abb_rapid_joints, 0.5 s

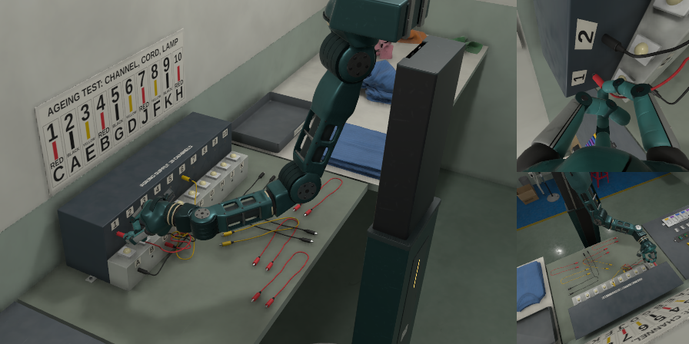R joints -53 11 71 86 49 114, 512 324 934, 73 22 -64, -68 16 -72, 14, tips 0 29 106, 7 4 148, -7 4 148. Torso joints 794. Base. Camera -469 1339 2009, 42 -73 -53, -86 -52 3
MoveAbsJ [-52.8,11.2,71.3,86.1,49.2,114.0], vmax, fine, tool0;
g_MoveTo 14.2;
Set_thumb [0.0,29.4,106.2];
Set_index [7.2,4.2,148.0];
Set_middle [-7.2,4.2,148.3];
Set_torso [793.9];
Set_base [0.0,0.0,0.0];

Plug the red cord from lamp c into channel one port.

MoveAbsJ [-51.5,13.2,67.7,82.7,48.6,117.9], vmax, fine, tool0;
g_MoveTo 15.3;
Set_index [-7.6,-4.7,136.3];
Set_middle [7.8,-4.9,136.8];
Set_base [-0.1,0.0,0.0];
